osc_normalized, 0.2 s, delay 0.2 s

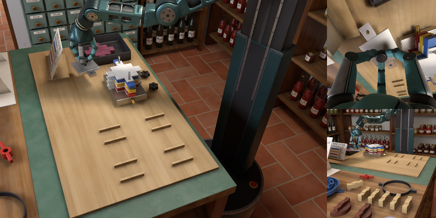R 501 -453 130, 0 0 -100, -34 94 0, 23, tips 0 -20 151, 17 10 151, -17 10 151. Base. Camera 1082 557 856, -55 -52 -65, -72 69 6

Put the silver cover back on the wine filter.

[-0.005, 0.001, 0.020, 0.000, 0.000, 0.000, 0.89, 0.000, 0.000, 0.000, 0.000, 0.000, 0.000, 0.000, 0.000, 0.000, 0.000, 0.000, 0.000]
